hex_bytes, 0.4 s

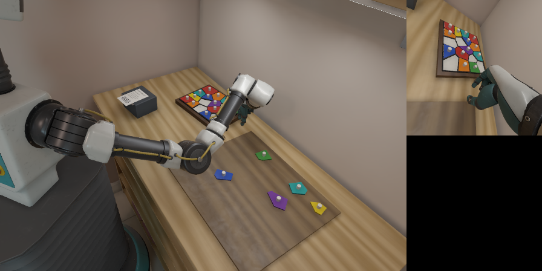R 185 696 856, 0 100 0, -14 0 99, 12, tips 15 28 125, 15 66 126, 6 44 74, -10 40 66, -21 39 60. Base. Camera 772, 3 68 73, 100 -4 0

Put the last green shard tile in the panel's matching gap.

64C3938177F97FA69BDF3800800800800800800800800800800800800800800800800800800
